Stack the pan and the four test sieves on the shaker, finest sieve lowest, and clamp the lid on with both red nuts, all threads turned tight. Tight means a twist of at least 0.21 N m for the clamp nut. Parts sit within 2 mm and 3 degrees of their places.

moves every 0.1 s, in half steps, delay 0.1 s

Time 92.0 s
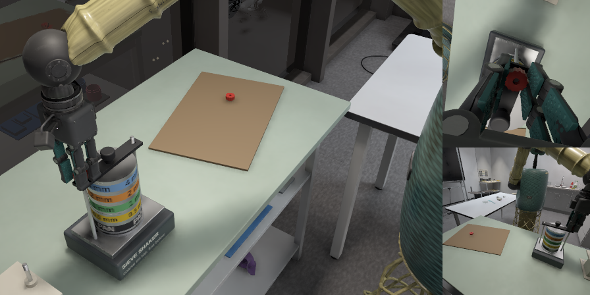C540 R434652417500600499418500558025e536549463

hold
hold
R500500500500500500500
hold
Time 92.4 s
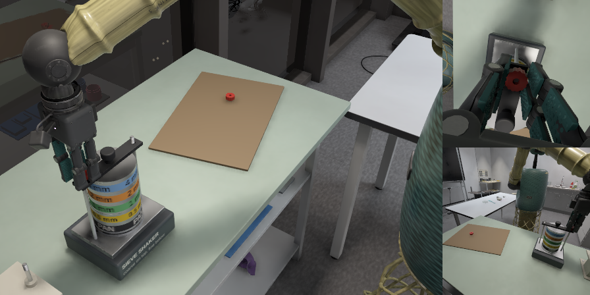C540 R434652417500600499421500561025e535550464

hold
hold
R501502501501454499511e478530563
R501504504501408499500e457566625
R498504507497390500500e459574618
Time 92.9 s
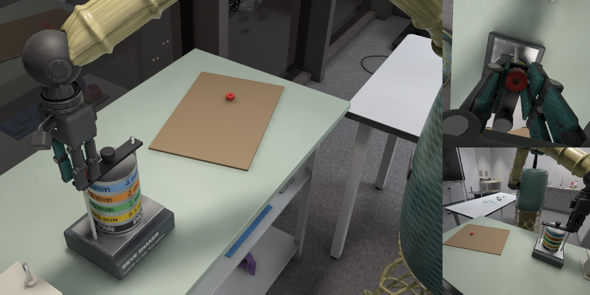C540 R434652417500600501414500551027e533552469

R497500503497388500500
R501498496500388500500
R501498496500390500500
R500502500499390499500
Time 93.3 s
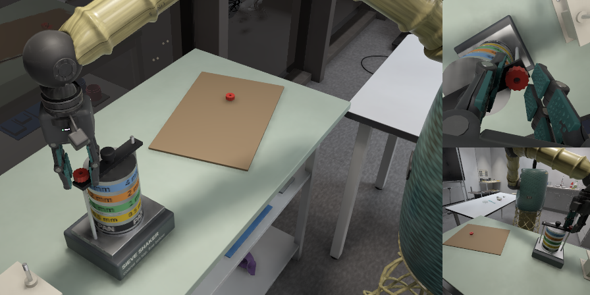C540 R434653417500600500405500470036e527564487

R500502503499390499500
R501500499499392499500
R501498496500394500500
R500500500500394500500
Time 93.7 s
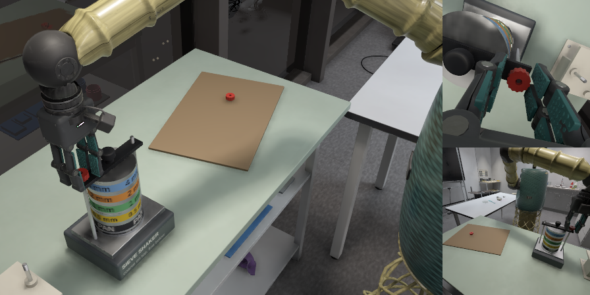C540 R434653417500600500457500410036e524572493

R500502500499394499500
R500500500499396499500
R501500499500396500500
R501500499500394500500
